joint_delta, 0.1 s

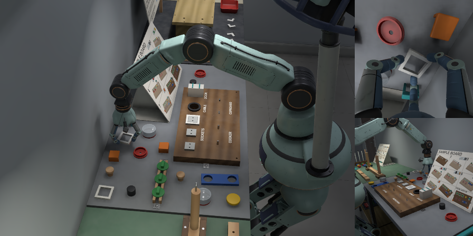R joints 2 53 71 0 48 12, 599 -28 791, 0 0 -100, 97 -25 0, 58, tips 0 -31 146, 35 19 146, -34 19 146. Torso joints 258. Base. Camera 263 1241 1982, 8 -76 -64, -99 -10 0

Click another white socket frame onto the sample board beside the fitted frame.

R515415655505433637485t500511496i483491495m517490495 B500500500
